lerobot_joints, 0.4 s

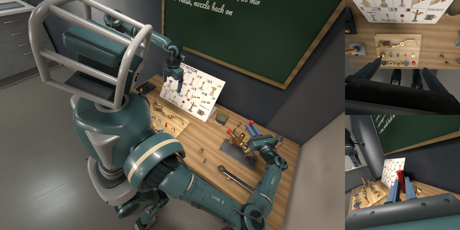R joints 48 57 -54 72 -15 56 81, 577 -264 246, 42 91 0, 91 -42 0, 15. L joints 134 37 -124 110 -59 76 -119, 407 160 302, -1 0 -100, 4 -100 0, 110. Torso joints 427. Base. Camera -73 -396 850, 46 50 -73, 78 -62 7
{"right_j1.pos": 48.0, "right_j2.pos": 57.3, "right_j3.pos": -53.7, "right_j4.pos": 72.2, "right_j5.pos": -15.0, "right_j6.pos": 56.1, "right_j7.pos": 81.1, "right_grip.pos": 13, "left_j1.pos": 134.2, "left_j2.pos": 36.8, "left_j3.pos": -124.1, "left_j4.pos": 110.5, "left_j5.pos": -58.5, "left_j6.pos": 76.1, "left_j7.pos": -118.6, "left_grip.pos": 100, "t1.pos": 426.9, "forward.pos": 0.0, "left.pos": 0.0, "turn_left.pos": 0.0}

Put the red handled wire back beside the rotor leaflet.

{"right_j1.pos": 53.2, "right_j2.pos": 59.9, "right_j3.pos": -54.3, "right_j4.pos": 78.6, "right_j5.pos": -18.9, "right_j6.pos": 51.8, "right_j7.pos": 85.2, "right_grip.pos": 0, "left_j1.pos": 134.2, "left_j2.pos": 36.8, "left_j3.pos": -124.1, "left_j4.pos": 110.4, "left_j5.pos": -58.5, "left_j6.pos": 76.1, "left_j7.pos": -118.6, "left_grip.pos": 100, "t1.pos": 426.8, "forward.pos": -0.2, "left.pos": 0.1, "turn_left.pos": 0.0}
